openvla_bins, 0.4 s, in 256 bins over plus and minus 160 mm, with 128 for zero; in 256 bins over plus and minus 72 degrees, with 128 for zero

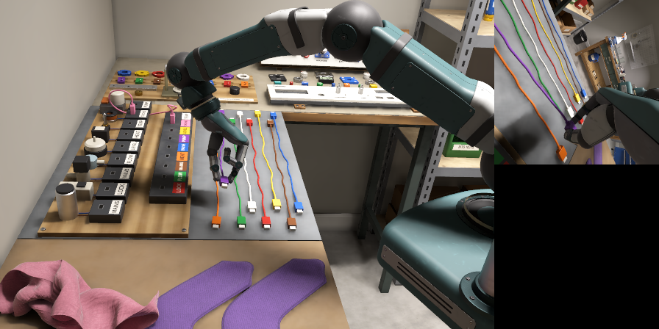R -48 25 1041, -14 99 7, 97 12 20, 6, tips 15 32 125, 16 60 126, 7 45 63. Base. Camera 608, 6 -87 -49

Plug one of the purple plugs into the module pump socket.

130 96 121 136 104 148 0 128 130 127 128 127 127 128 128 128 128 128 128
